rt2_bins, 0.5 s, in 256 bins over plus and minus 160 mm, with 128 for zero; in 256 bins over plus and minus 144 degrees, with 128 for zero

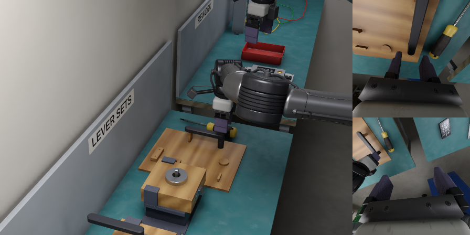R 516 38 313, 0 0 -100, 0 -100 0, 94. L 509 245 94, 0 0 -100, 23 -97 0, 42. Camera -11 1336 861, 45 -72 -53, -84 -55 3

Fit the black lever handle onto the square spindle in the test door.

0 128 128 128 128 128 128 0 129 128 102 128 128 128 169
